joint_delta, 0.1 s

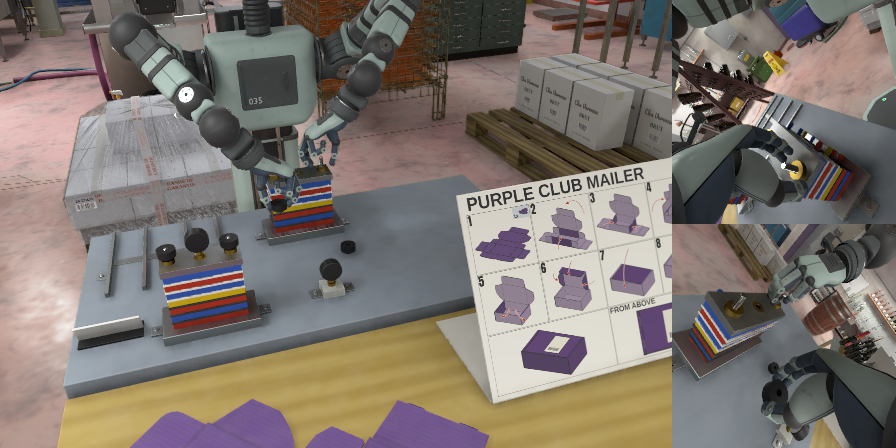R joints 124 17 33 79 -1 -53 -89, 538 -65 142, 0 -1 -100, -13 99 -1, 24, tips 12 19 104, 20 55 106, 5 57 105, -8 34 49. L joints 140 26 35 111 3 -39 -89, 420 54 162, 1 -1 -100, 18 98 -1, 33, tips 12 -16 105, 20 -62 105, 5 -62 106, -8 -35 50. Torso joints 667. Base. Camera 1526 -210 648, -84 22 -49, 28 96 -4

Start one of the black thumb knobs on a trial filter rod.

R570520507569508497525485t501515497i499492498m500494498r500501499 L518499510464502453519509t501505500i500495500m500495500r500501504 B500500500
